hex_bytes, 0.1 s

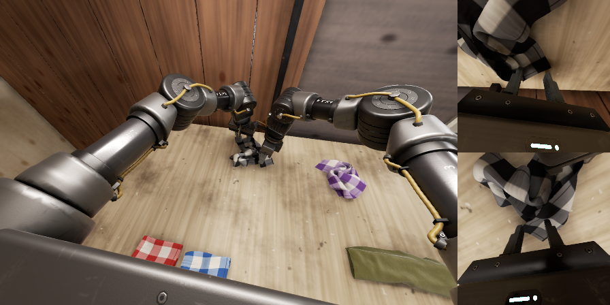R 148 589 462, -13 99 4, 43 2 90, 43. L 69 592 580, 12 96 25, -91 0 42, 42. Base. Camera 1447, 0 77 64, 100 0 0

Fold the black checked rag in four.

7F880483E8008008009C680B7F38318008008009DC800800800
